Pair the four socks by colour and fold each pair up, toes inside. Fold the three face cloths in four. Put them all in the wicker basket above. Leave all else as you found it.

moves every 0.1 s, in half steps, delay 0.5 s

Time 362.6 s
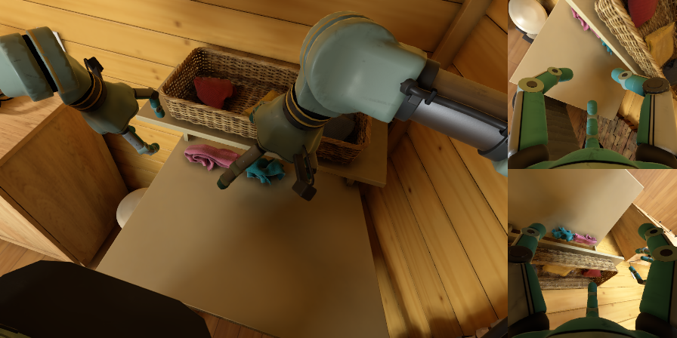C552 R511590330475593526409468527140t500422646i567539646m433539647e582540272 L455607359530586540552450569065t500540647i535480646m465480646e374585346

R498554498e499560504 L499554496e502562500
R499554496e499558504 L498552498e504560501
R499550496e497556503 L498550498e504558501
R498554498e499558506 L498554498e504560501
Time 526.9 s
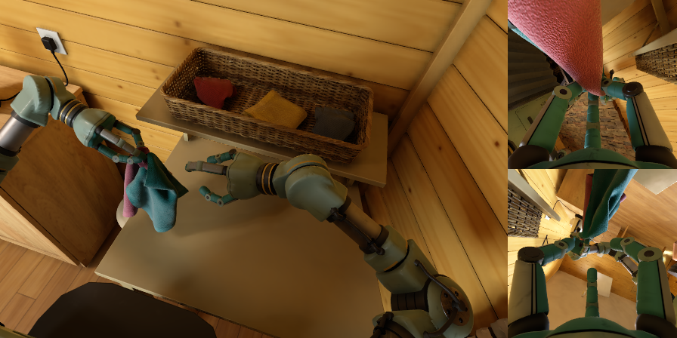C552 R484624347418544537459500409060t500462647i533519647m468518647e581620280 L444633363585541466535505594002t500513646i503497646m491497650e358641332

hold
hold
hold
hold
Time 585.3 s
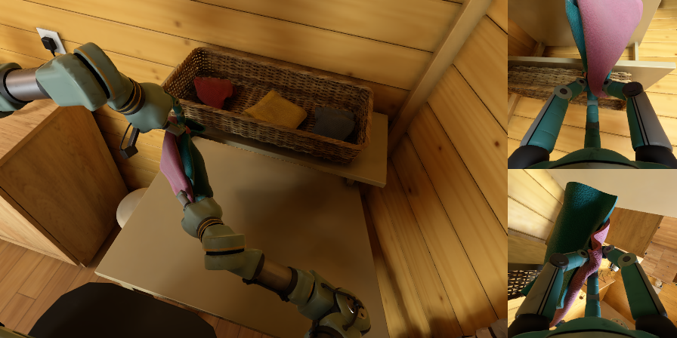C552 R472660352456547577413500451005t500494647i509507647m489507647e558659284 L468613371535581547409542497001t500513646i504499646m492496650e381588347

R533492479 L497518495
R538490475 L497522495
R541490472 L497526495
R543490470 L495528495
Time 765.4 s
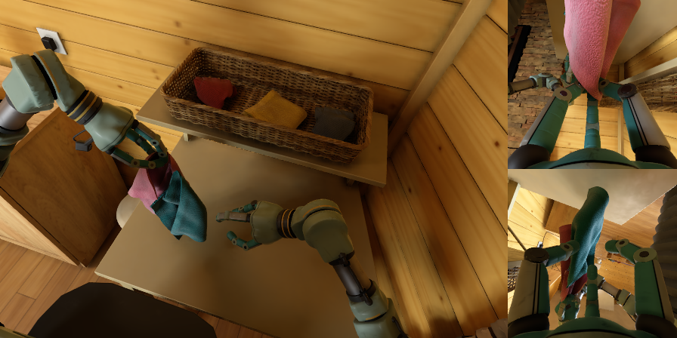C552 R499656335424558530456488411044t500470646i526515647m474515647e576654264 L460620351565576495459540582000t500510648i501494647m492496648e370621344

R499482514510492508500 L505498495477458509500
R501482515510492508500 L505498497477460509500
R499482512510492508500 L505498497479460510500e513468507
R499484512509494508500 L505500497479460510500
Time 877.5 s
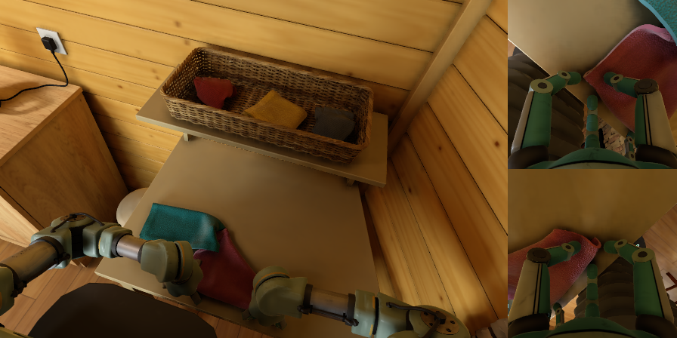C552 R524711298501600505480505402040t500472647i524514647m476514647e585631269 L472710313503600508540491591040t500528646i524486647m476486646e405669327

Rt500505500i496498500 L498500498t500496500i496503500m504502500
Rt500505500i496497500m505497500 Lt500495500i496503500m504502500
Rt500505500i496497500m505497500 Li495502500m504502500
Rt500505500i496497500m505497500 Lt500495500i495502500m504502500
Rt500505500i495498500m505497500 Lt500495500i495503500m504502500
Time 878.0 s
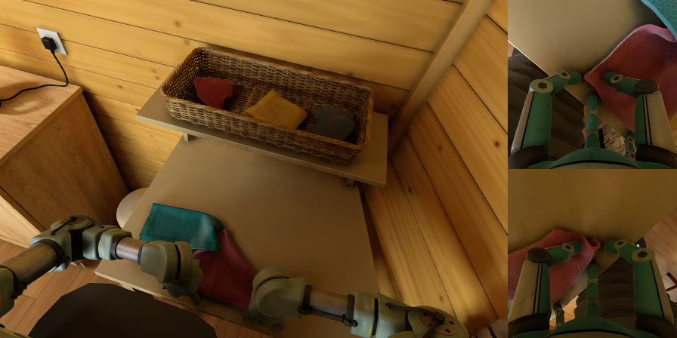C552 R524711298501600505480506402039t500473647i524514647m476513647e585631269 L472711313504600508540491591039t500527646i523486647m476486646e405670326

R498500498t500506500i495498500m505497500 Lt500495500i495503500m504503500
Rt500506500i495498500m506497500 Lt500495500i495503500m504503500
Rt500506499i495497499m506497499 Lt500495500i495503500m505503500
Rt500506499i495497500m506496499 Lt500497500i495503500m505503500
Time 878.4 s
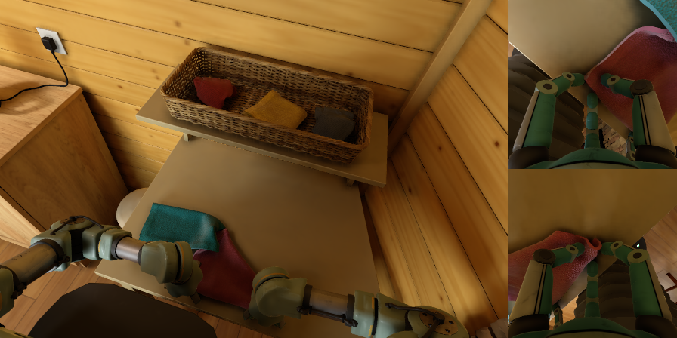C552 R524711298501600506480506402026t500479647i519510647m482511647e585631269 L472711313504600508540491591027t500522647i518490647m481489647e405670326

Rt500501499i495497500m507496499 Lt500500499i495503499m506503499
Ri495497500m503498499 Lt500500499i494504499m507504499
Ri494496499 Li494504499
Ri493496498 Lm507504499
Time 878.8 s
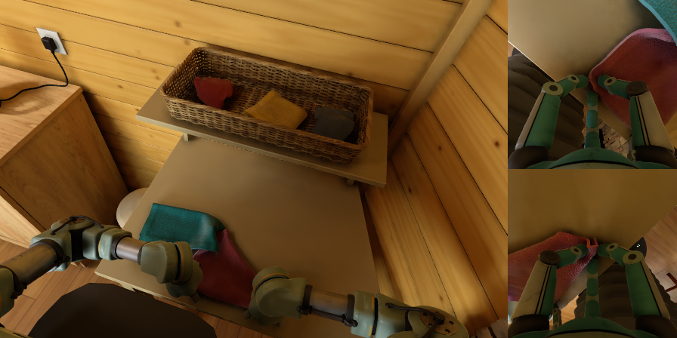C552 R524711298501600506480506402016t500484647i514508647m486508648e585631269 L472710313504600509540491591017t500518647i513492647m485492647e405670326

Ri493496499 Lt500499500i494503500m507504499
Ri497498498m504498498 Li494503499m507504498
Rt500515493i481489487m520489488 Lm508504498
Rt500527484i468481470m533481472 Lt500492497i490506493m512507493
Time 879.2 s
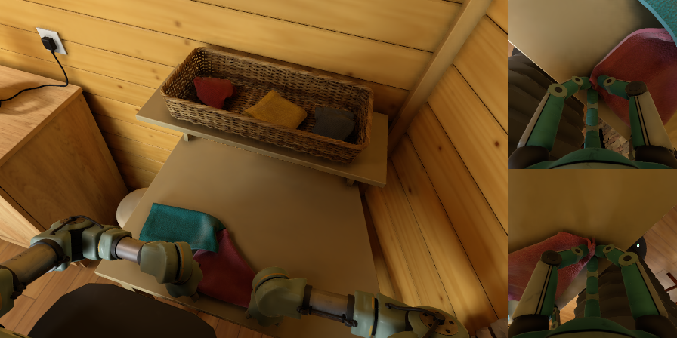C552 R523711298501600506480506402011t500485647i510506648m488506648e585631269 L472710313504600509540491591011t500518647i508495647m489493648e405670326

Rt500534475i461477456m539478459 Lt500479489i474515478m527515478
Rt500533476i462477457m533479463 Lt500468479i462522460m539522460
Ri462477458m532479465 Lt500466476i460523453m541522454
Lt500467477i460522454
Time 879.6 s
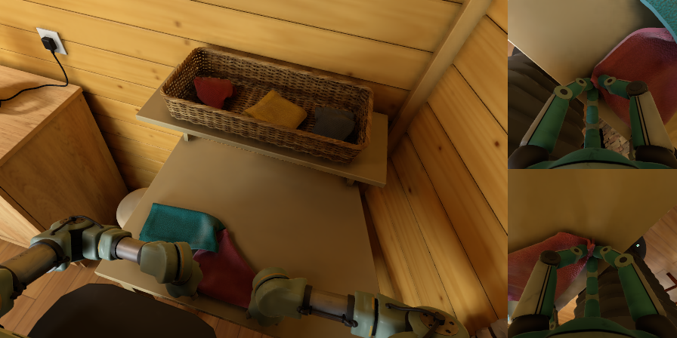C552 R524711298501600505480506402009t500484647i507504648m488506648e585631269 L472710313504600508540491591006t500518647i504497648m492496649e405670326

Lm541521455
hold
hold
hold
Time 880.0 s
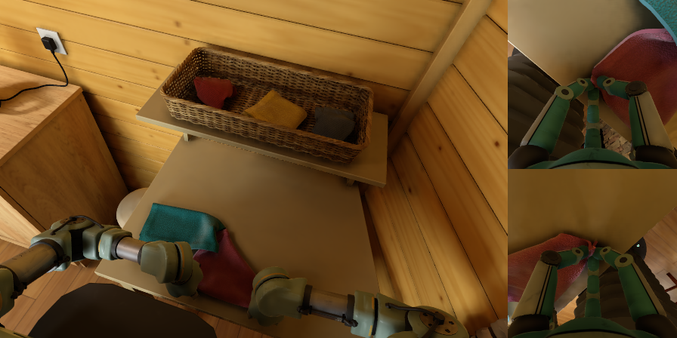C552 R524711298501600506480506402001t500486646i505504647m496504644e585632269 L472711313504600508540491591001t500516646i503499647m494499647e405670326

hold
R500494500 L498496500498500500500
R500490500498500498500 L500492500498500498500
R501482504497502497500 L502484502497498495500
R501474506495502495500 L503476505495498495500
R502466511493502494500 L505466507495496495500
R503462513493502494500 L505462507493496492500
R503460513491502494500 L507460508493496492500
R505458513491502494500 L509460508493496492500
R507456516491502492500 L512460511493498492500
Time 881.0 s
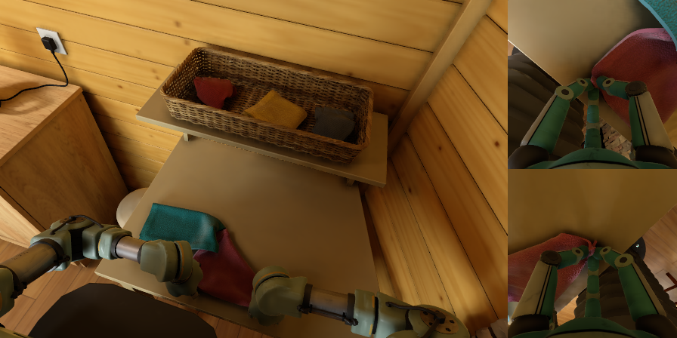C552 R524710298502600505479505402001t500486646i505504647m496504644e585631270 L473710313505600507540491591001t500515646i503499647m494498647e405670327

R512452521493502492500 L514458513493496492500
R517448526494504490500 L517454518493496492500e507480514
R522444531492504490500 L522450523492496490500
R525440534492504490500 L526446524492496490500
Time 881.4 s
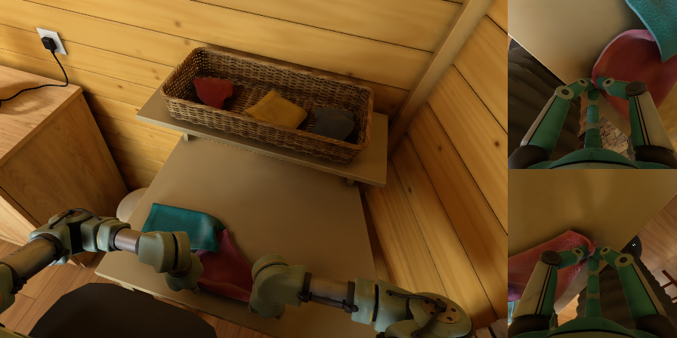C552 R525705300505600501478502402001t500486646i505504647m497504644e584626274 L474704314508600504537493592001t500515646i503499647m494498647e405667329

R529440535492502490500 L527448526492496490500
R527442535494502490500 L526452524493496492500
R526448530494502490500 L524456523493496492500
R519460525495502493500 L519464516
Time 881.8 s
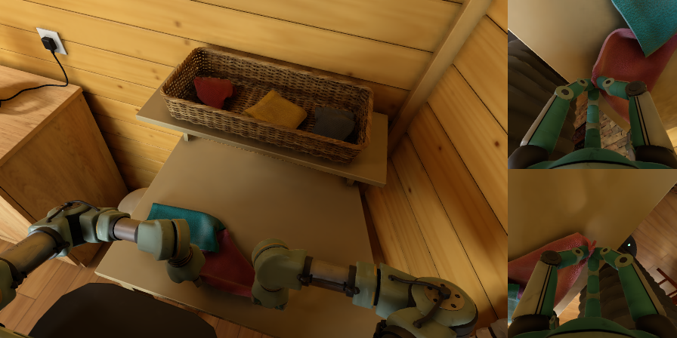C552 R527697303509600497477499403001t500487646i505504647m497504644e583619278 L476698317512599500535495593001t500515645i503499647m494498647e405663333

R515470517497502495500 L514474513497498495500
L507484506
hold
R500494500500500498500
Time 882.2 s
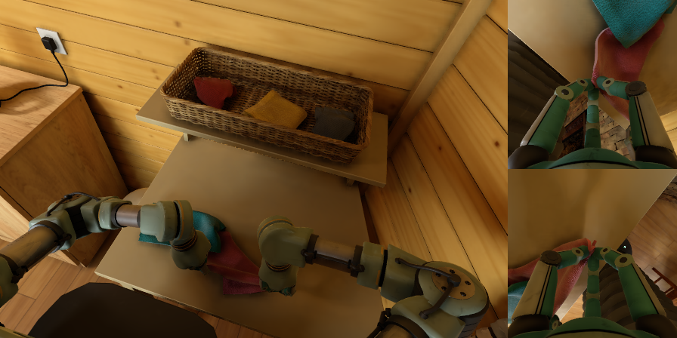C552 R532688309514599492475496403001t500487646i505504647m497504644e582610281 L481690321517598496533498594001t500515645i503499647m494498647e407658336

hold
hold
R497498497
hold
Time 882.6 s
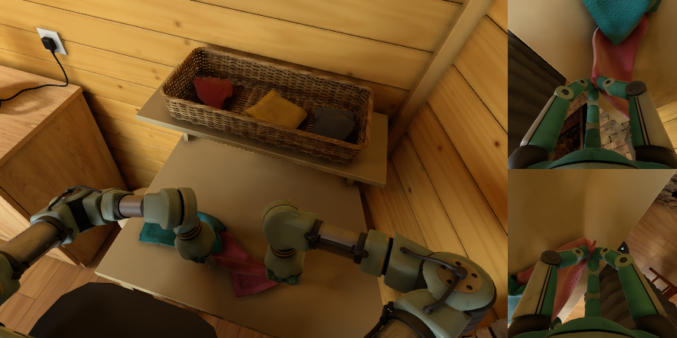C552 R535683313517598490474494404001t500487646i506504647m497504644e581605282 L484685324520598494532499595001t500515645i503499647m494498647e409655337

R500494502 L500494502
R503486507 L503490505
R509472516 L508482512498498498500
R513460523 L513474517
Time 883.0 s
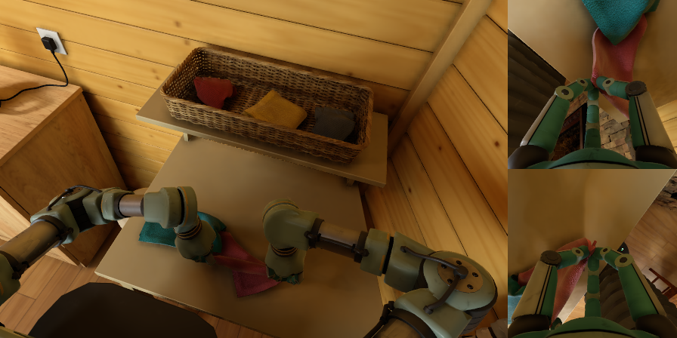C552 R535682313518598490474495404001t500487646i506504647m497504644e581604282 L484685324520598494532499595001t500515645i503499647m494498647e409655337

R520450531 L517468524499496496500e517486508
R523444536 L523464527499496496500e521482509
R523444538 L522462529499496496500e521482509
R521446537 L522464529e521480509
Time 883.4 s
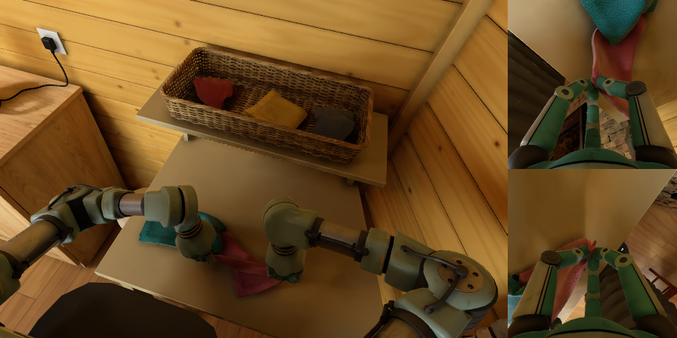C552 R536681313518598490474495404001t500487646i505504647m497504644e581604282 L484684324520598494532499595001t500515645i503499647m494498647e409655338

R519450535 L518468529498498498500
R517454534 L518472529499498496500
R515456534 L516476528
R515458534 L516478528499500496500
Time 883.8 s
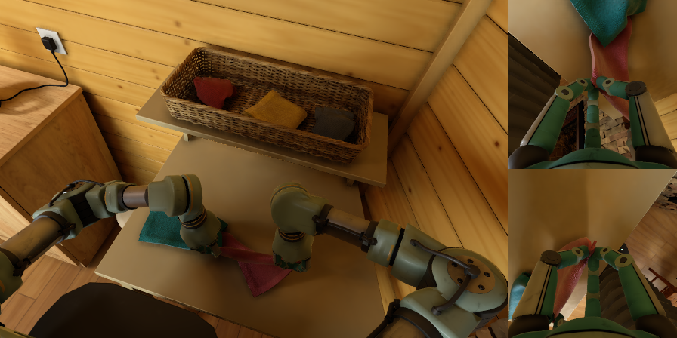C552 R539674319518598490474495404001t500487646i506504647m497504644e581600281 L488680328522597494530499595001t500515645i503499647m494498647e411652339

R513460534 L516478530
R513462534 L516478530499500496500
R512466531 L515480526
R510468529 L511482523
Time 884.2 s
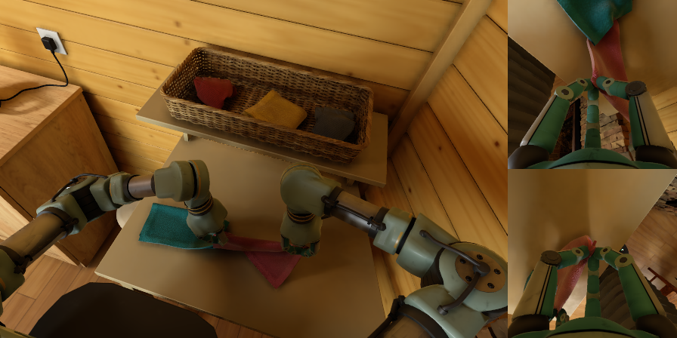C552 R543666325518598490474495404001t500487646i506504647m497504644e580595281 L492675333524597493529500596001t500515645i503499647m494498647e414648341

R509474523 L508486518
R505480515 L505488513500500498500
R502488509 L503492507
R499492504
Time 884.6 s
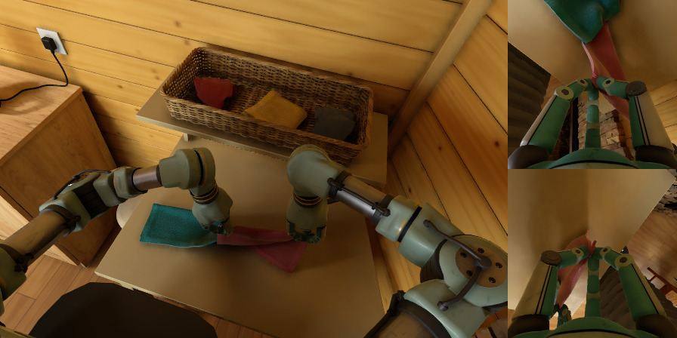C552 R545660331518598490474494404001t500487646i506504647m497504644e579591283 L495672339526596492529500596001t500515645i503499647m494498647e417646342

hold
hold
hold
hold
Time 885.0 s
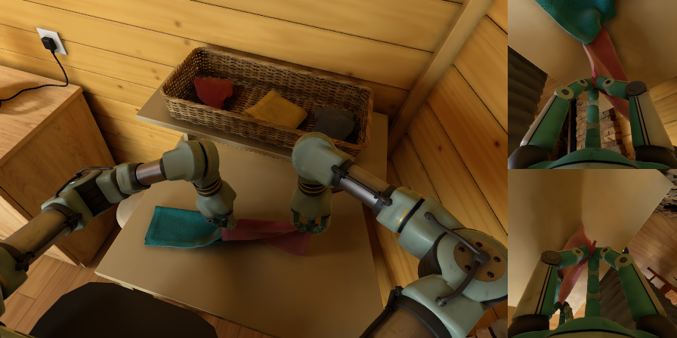C552 R547656335518598489474494404001t500487646i506504647m497504644e577589284 L496670342526596492529500596001t500515645i503499647m494498647e418645342

hold
hold
hold
R501496506502500498500 L497496503500498500500
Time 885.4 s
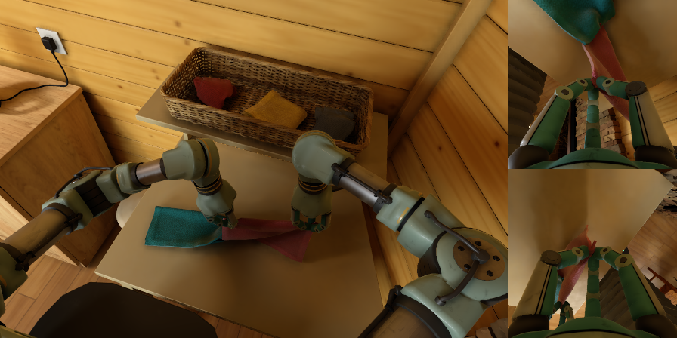C552 R547656335518598490474495404001t500487646i506504647m497504644e577589284 L497670342527596492529500596001t500515645i503499647m494498647e419645342

R502496517507498497500 L500496508
R506498530513496495500 L502494517500496500500
R508498537518494494500 L506494520e515500497
R509500535520494492500 L506492520498496500500e515500497
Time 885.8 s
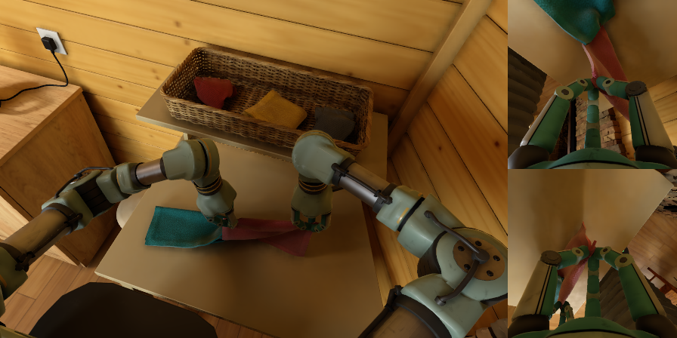C552 R547656335518598490474495404001t500487646i506504647m497504644e577589284 L497670342527596492529500596001t500515645i503499647m494498647e419645342

R508500528520494492500 L505494515498496500500
R505502513510496494500 L503498507498496500500
R500506498498498498500 L500502498
R497512485489500502500 L499506487498498502500
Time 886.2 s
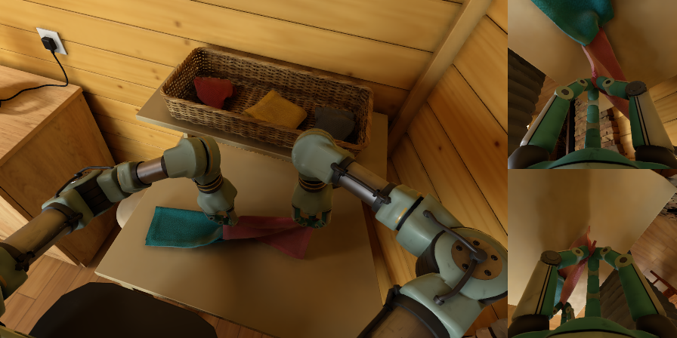C552 R548656338520598494475499403001t500487646i505504647m497504644e577590284 L497669344527596492528500596001t500515645i503499647m494498647e419644342

R495518476485500503500 L496510483498498502500
R494522470485502503500 L494514478498498502500
R493524466485502503500 L493516476498498502500
R493526464485502501500 L493520474496498501500
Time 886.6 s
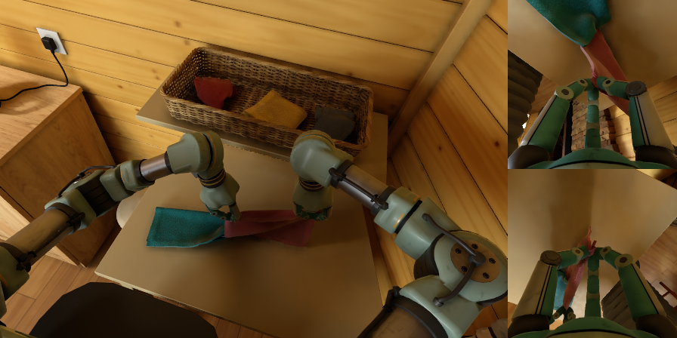C552 R550657343523597503478508403001t500486646i505504647m497504644e578592284 L498669346527596492526501597001t500515645i503499647m494498647e421644342

R492530459485500501500 L492522470494498501500
R493536456486500499500 L493526468491500502500
R492540453486500499500 L491526465491500502500
R492540453488500499500 L491526467491500502500
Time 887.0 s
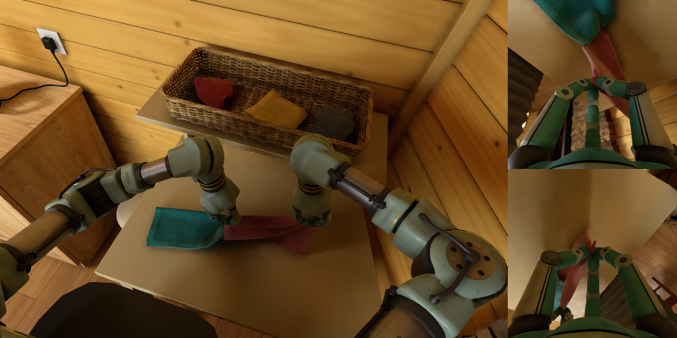C552 R550660339522597495478500402001t500487646i505504647m497504644e577593285 L498671344526596491525503597001t500515645i503499647m494498647e421645341

R491536455490500500500 L493526468491500502500e499528484
R493528464492500500500 L493522474
R496520472494500499500 L494514480496500501500
R498512483496500499500 L494508489
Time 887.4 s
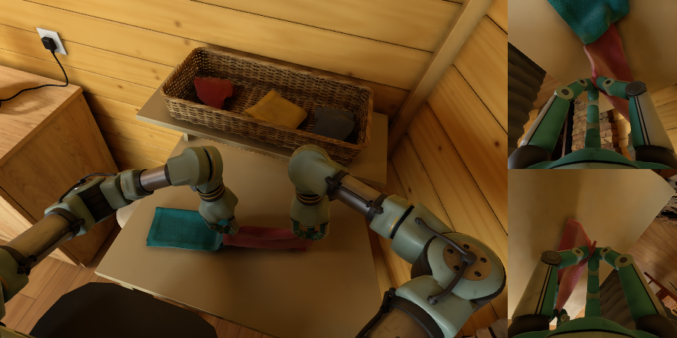C552 R549666333521597488477493403001t500487646i505504647m497504644e578595285 L497675339525596487524507597001t500515645i503499647m494498647e419648340

hold
hold
hold
L498498498
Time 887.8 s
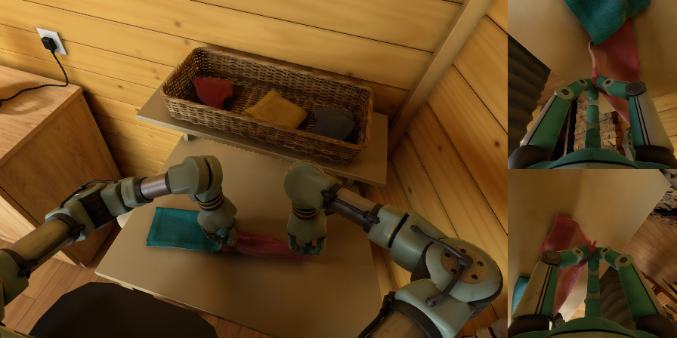C552 R548672326521596482478487403001t500487646i505504647m497504644e579598284 L497680334524596483524511596001t500515645i504499647m494498647e419652338

R497502495498500500500 L497500495498500500500
R496508489496500499500 L498504491
R496518481494500499500 L495512485496498501500
R494528472492500500500 L496520479493498503500
R495536466488502499500 L496526472491498502500
R494540462486502499500 L494528470489500502500
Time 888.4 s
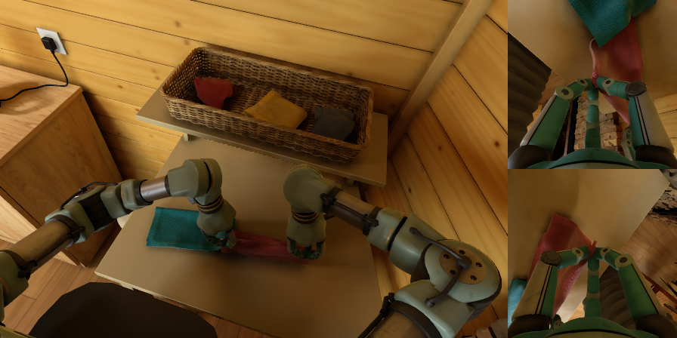C552 R548673324522596481478486404001t500487646i505504647m497504644e579599284 L496681333524596483524512596001t500515645i504499647m494498647e419653337

R493540464486502499500 L494528470489500502500
R493538466488500499500 L494526472491500502500
R496530472492500500500 L494520478494500501500
R496522479494500501500 L497514485496500501500
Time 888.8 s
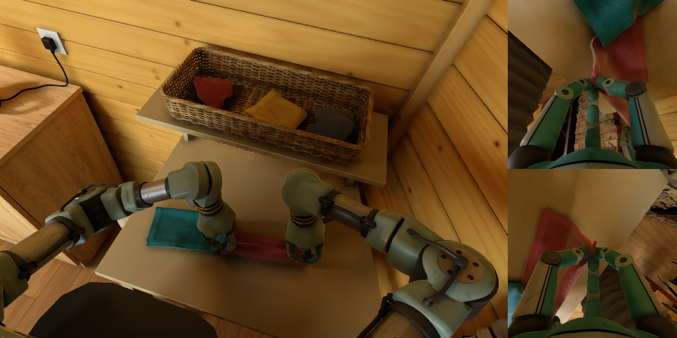C552 R548676322522595478477483404001t500487646i505504647m497504644e579600284 L496683331523595481523514596001t500515645i504499647m494498647e418655337

hold
R497502493 L497502495
hold
hold
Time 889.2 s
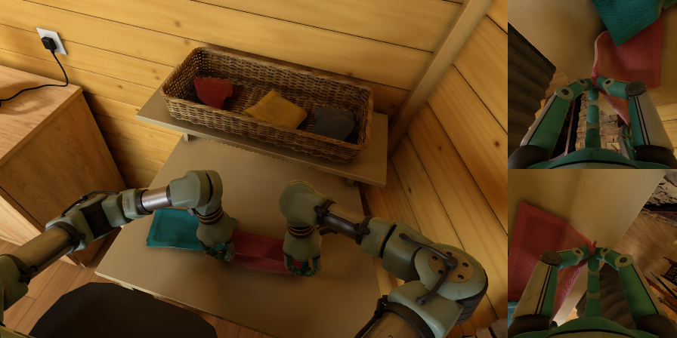C552 R547683316522593471477476406001t500487645i505504647m497504644e579604285 L495688327522594475523520595001t500515645i504499647m494498647e418658334

hold
hold
hold
R500498502 L500498502
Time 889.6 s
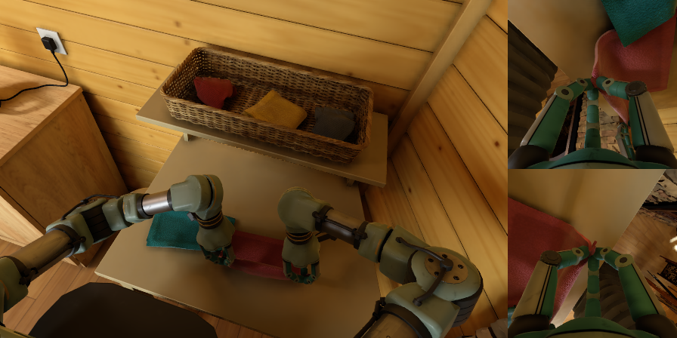C552 R547686314522592468477473407001t500487645i505504647m497504644e579606284 L495690325521594473523522595001t500515645i504499647m494498647e418660333

R501500506502502502500 L499498506
R501500515 L499500512498500502500
R504502521503500505500 L501502516
R504504529505500505500 L502504521497500503500e513500497
R505506532507500508500 L501506525
R505506534509500508500 L501508525497502503500
R505506532509500508500 L501508525
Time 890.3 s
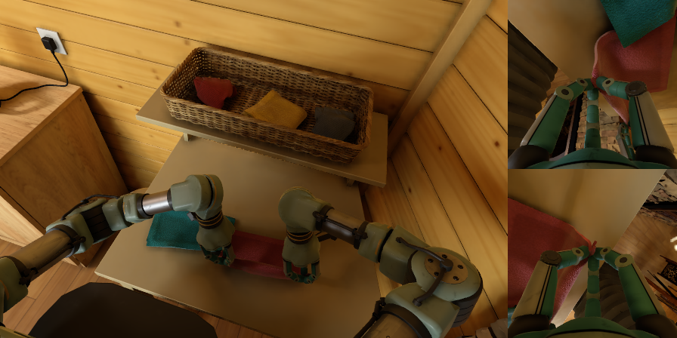C552 R547687314521592468476473407001t500487645i505504647m497504644e579607284 L495690325521594473523522595001t500515645i504499647m494498647e418660333

R504508529507500508500 L501508525499500504500
R504512528507500506500 L501508525499500504500
R504516528507500506500 L501510525501498504500
R504520528507498506500 L501512523499500504500
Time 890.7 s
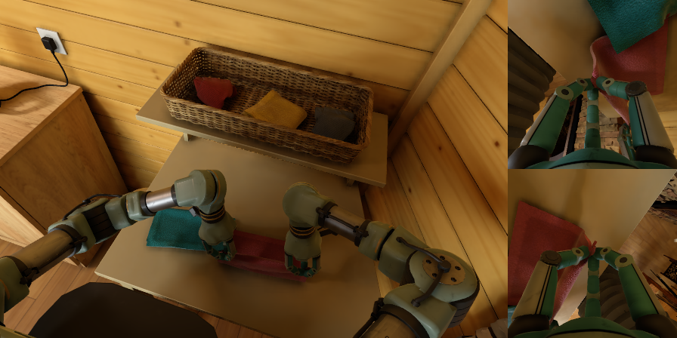C552 R548688319518594470477475406001t500487645i505504647m497504644e579608285 L496691329520594472522524595001t500515645i504499647m494498647e419659333

R504522528507498506500 L501514523501498504500
R505524526507498506500 L501514523499500506500
R503526523505500505500 L501516523
R503526523505500505500 L502516521499500504500
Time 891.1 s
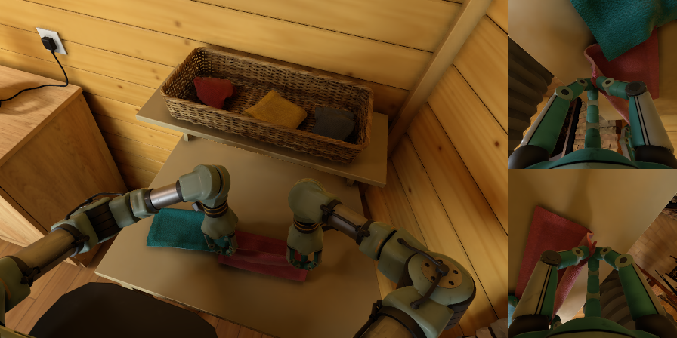C552 R549690324514596474478477405001t500487645i505504647m496504644e579611284 L496693333517594470522526594001t500515645i504499647m494498647e421659333

R501530523505500505500 L502518519501498504500
R501532523505500505500 L500518518
R501536523 L500520518
R501538523503500505500 L498522518500500502500
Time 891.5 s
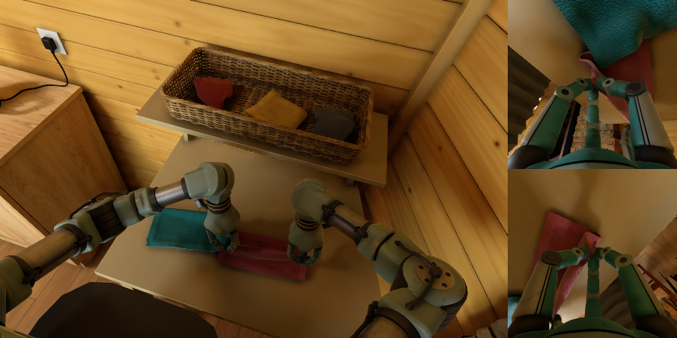C552 R550694329510597478480480404001t500487645i505504647m496504644e578615285 L497696337515594470521527594001t500515645i504499647m494498647e423658333

R502538521 L499524514
R500536518503500503500 L497522512499502504500
R499528514 L498518510
R500520510 L498512508
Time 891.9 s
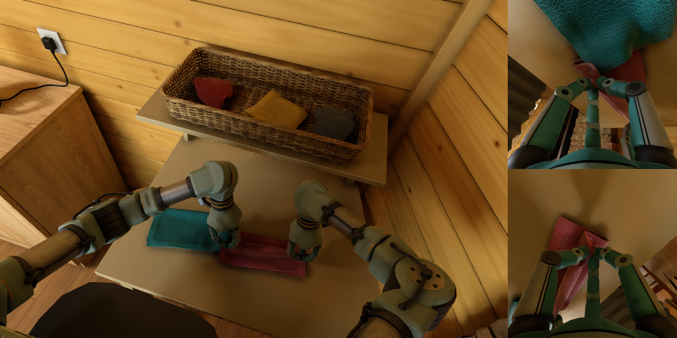C552 R550700333507598480480482404001t500487645i505504647m496504644e577619285 L497699341512595470520527594001t500515645i504499647m494498647e426658332

R499510506502500500500
hold
R498498500
hold
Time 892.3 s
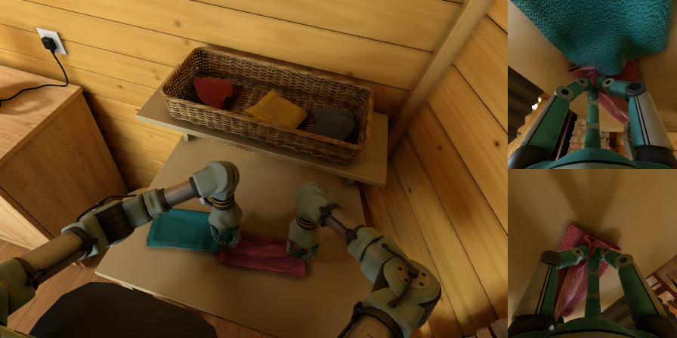C552 R551706337505598481480482404001t500487645i505504647m496504644e575624287 L498704344511595469520528594001t500515645i504499647m494498647e428658331

hold
R499492496 L497492495
R497486493 L495486493
R497476487 L495478487
R496470483 L494474482e495498503
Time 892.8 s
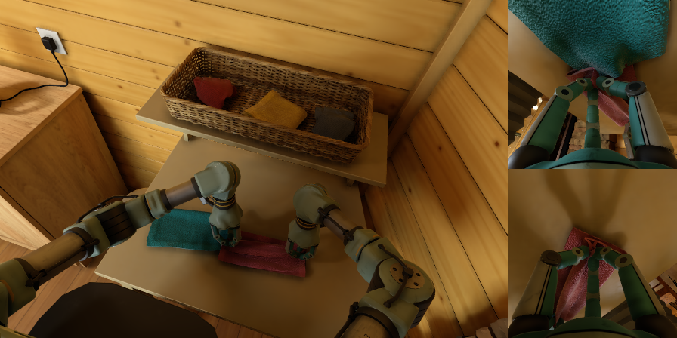C552 R551708338505598482481483403001t500487645i505504647m496504644e574627287 L498705345510595469520528594001t500515645i504499647m494498647e429658331

R494470480 L494474480
R492474478 L492476478
R493482474 L493484476
R494490472 L493490474498500500500
R492496470 L494498472
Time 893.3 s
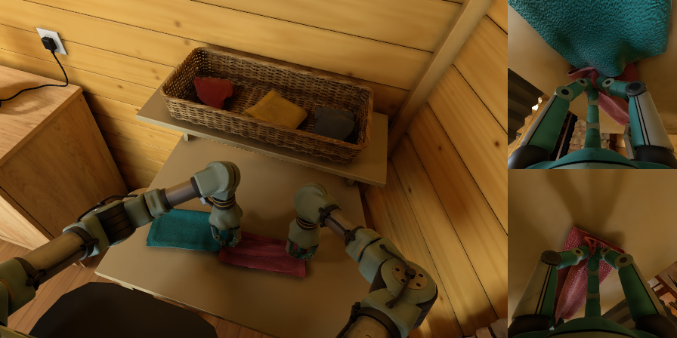C552 R551707338505598482481483403001t500487645i505504647m496504644e574626287 L497704344510595469520528594001t500515645i504499647m494498647e429658331

R492498470 L492500472
R494500472 L493502476
R494500478 L494502482
R494504489498500502500 L496504489
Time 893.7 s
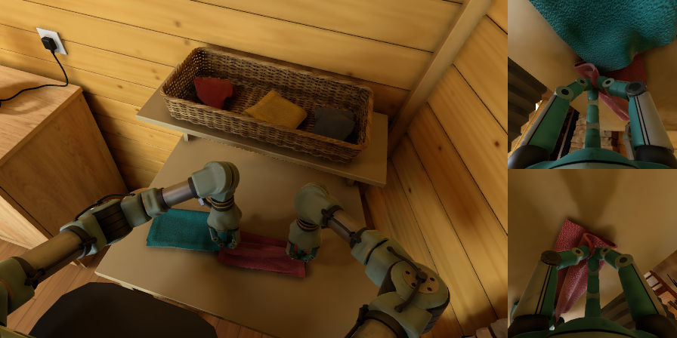C552 R550703334505598482481483403001t500487645i505504647m496504644e577623285 L497700340510595470520528594001t500515645i504499647m494498647e427658332

R497508497496500501500 L497508495
R498516502492500498500 L498512502
R499520506490500498500 L499514504t500468478
R497520505490500498500 L499514504
